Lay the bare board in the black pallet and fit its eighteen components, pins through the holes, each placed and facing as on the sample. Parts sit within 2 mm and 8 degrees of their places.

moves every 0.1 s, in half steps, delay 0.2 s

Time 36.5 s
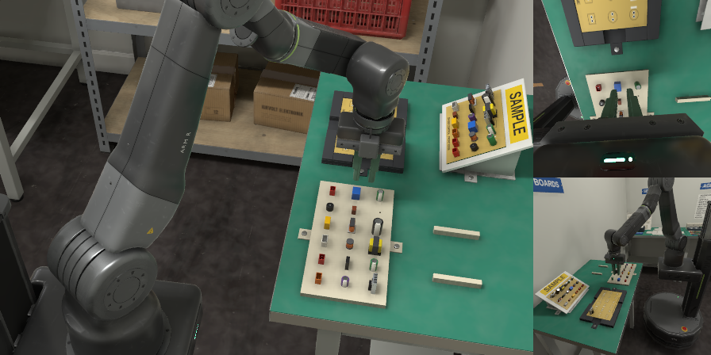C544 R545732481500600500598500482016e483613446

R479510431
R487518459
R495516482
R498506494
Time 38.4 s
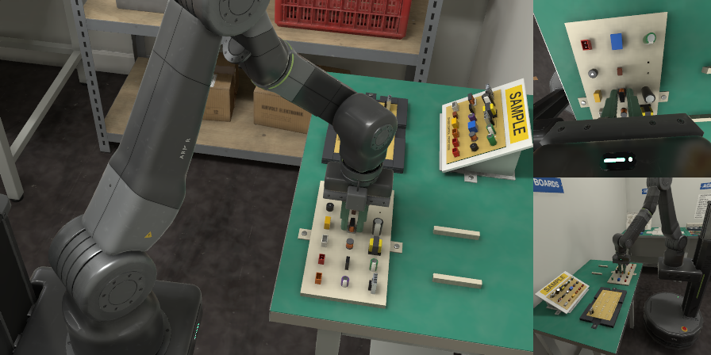C544 R539742461500600500598500482015e484612440

hold
R500498498500500498497
R500498498500500498504
hold
hold
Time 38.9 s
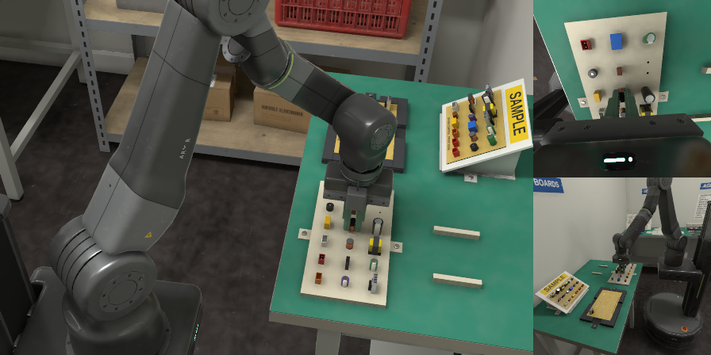C544 R539742461500600500598500482009e484611440

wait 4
R498474500
R500450506
R505446534
R511458565
R515476591
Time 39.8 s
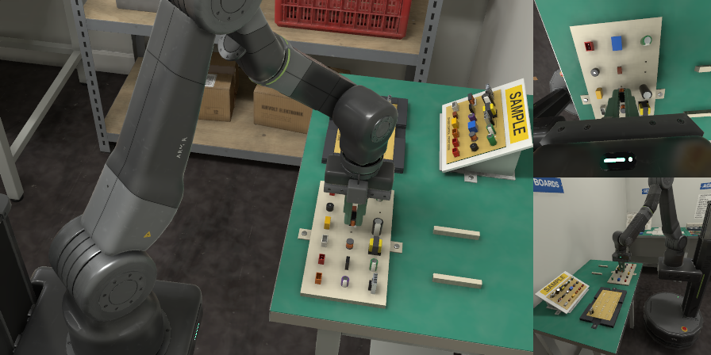C544 R539739461501600500598499482009e481609438

R518490599
R518498603
R518498601
R518498601
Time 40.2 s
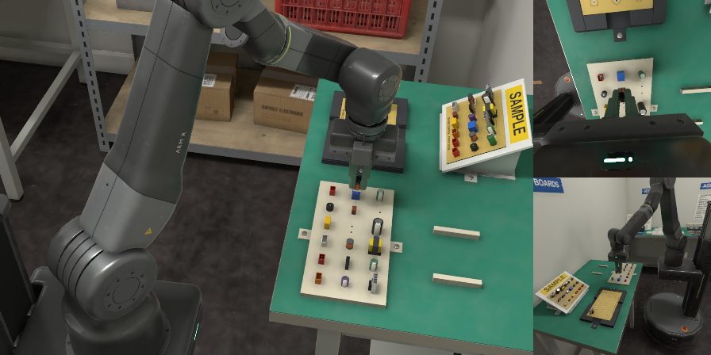C544 R542731479500600499598499482009e481612445

R518498601502500500500
R518498603
R518498603
R518498601
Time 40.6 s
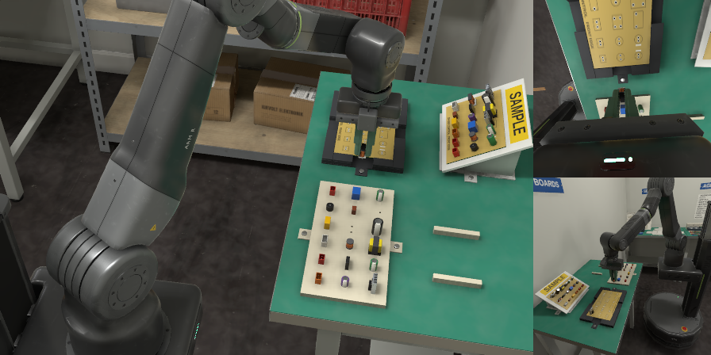C544 R546731498500600499598500482009e485619457

R520498601
R518498601
R518498601
R518498597
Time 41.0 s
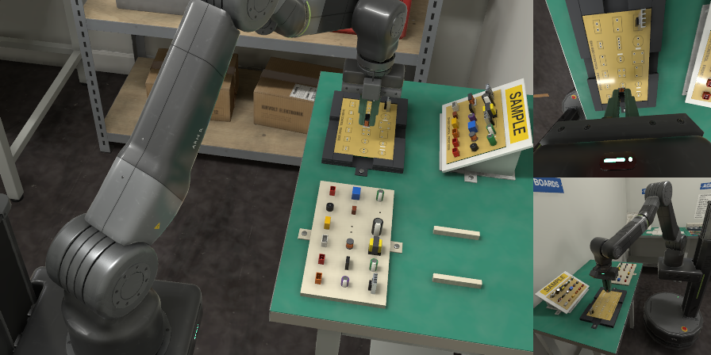C544 R550731520500600499598500482009e489630469

R515502585
R508516558
R504526530
R503518510
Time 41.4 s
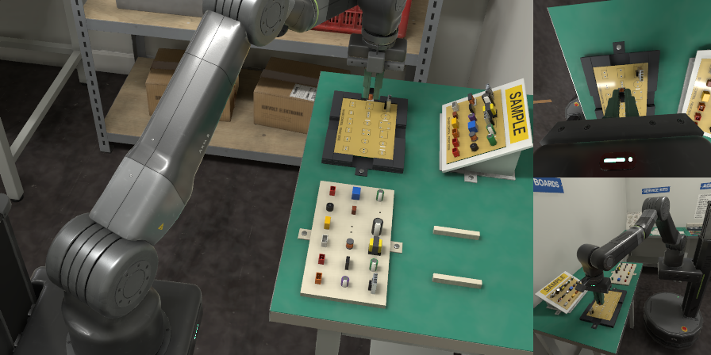C544 R555731542500600499598500482009e492644482

hold
R498498498
hold
hold
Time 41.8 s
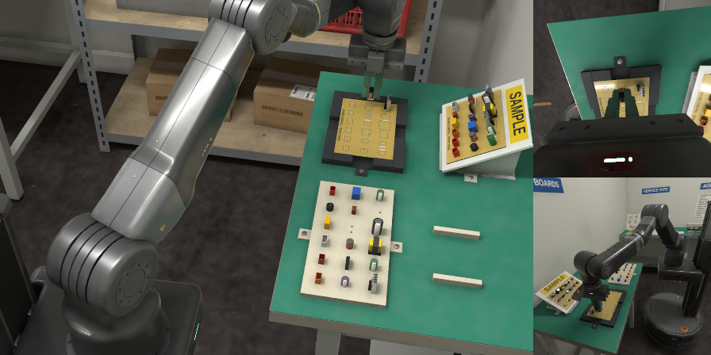C544 R556735548500600500598500482009e493649485

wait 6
R500508498
R500518498
R498520498
R498516498
R498510498
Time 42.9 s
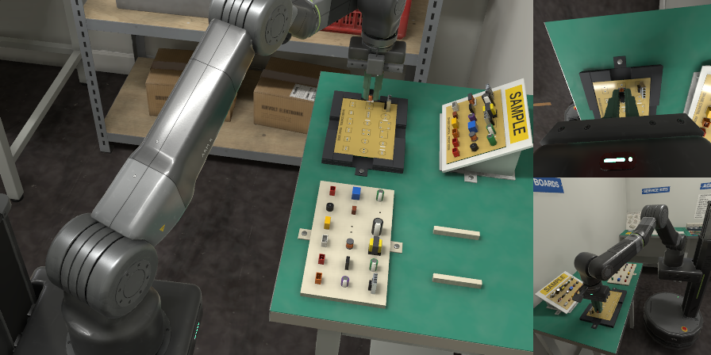C544 R556737548500600500598500482009e494650485

R498506498
R498504498
R500506498
hold
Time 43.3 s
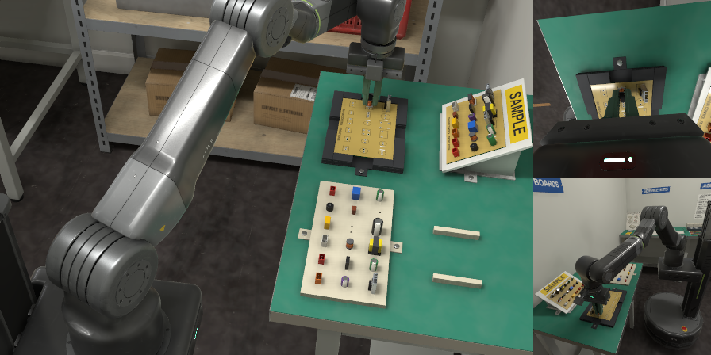C544 R556740548500600500598500482009e494651486

hold
hold
R498498498500500500510
R498498498500500500505
hold
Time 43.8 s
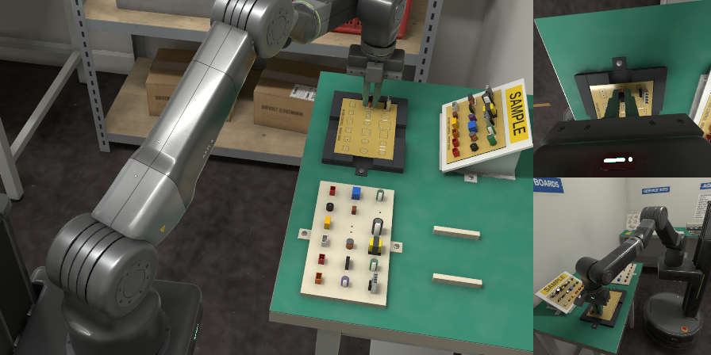C544 R556741548500600500598500482009e494651486

hold
hold
hold
hold
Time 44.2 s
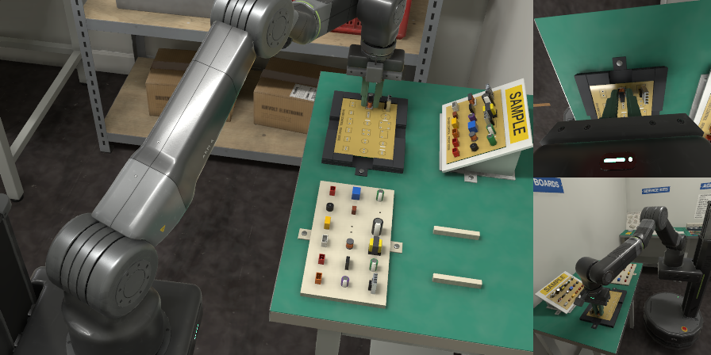C544 R556741548500600500598500482014e494651486

hold
R498470496
R495444488
R484446455
R474470418
R468484394
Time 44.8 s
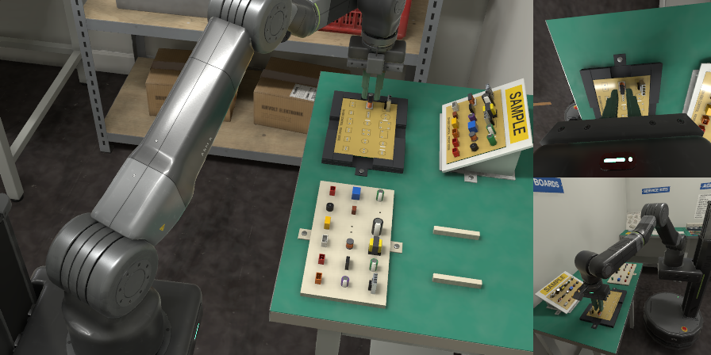C544 R555734546500600500598500482014e493648484

R465492390500500500504
R465498390
R465498390
R465498390
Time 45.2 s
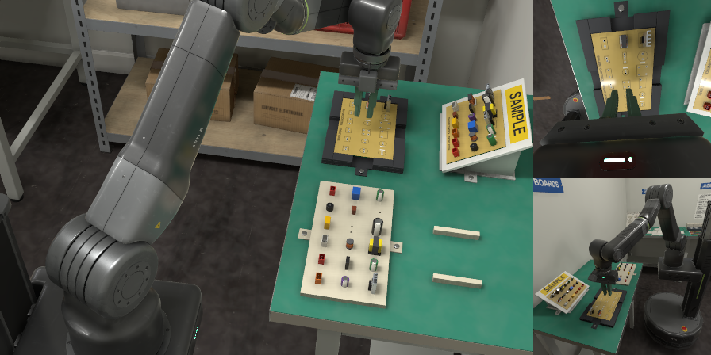C544 R549732525500600500598500482014e488631471

R465498390
R467498390
R466498392
R466498392
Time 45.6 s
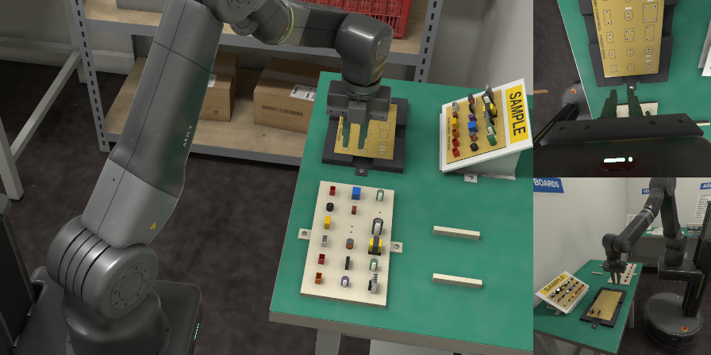C544 R542732504500600500598500482018e483619458

R465498390
R467498390
R468500392
R468500392
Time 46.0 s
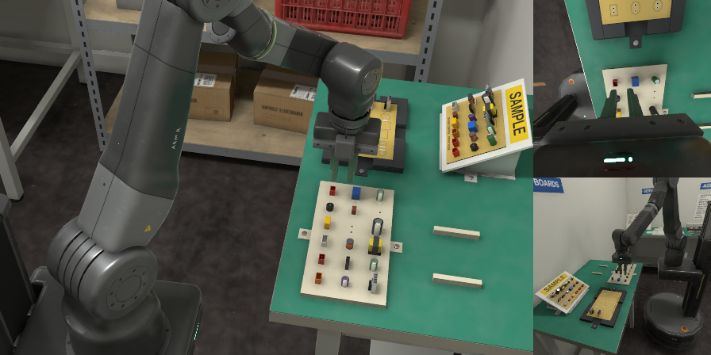C544 R534732478500600500598500482018e477610445

R468500398
R474510422
R484520453
R494516478
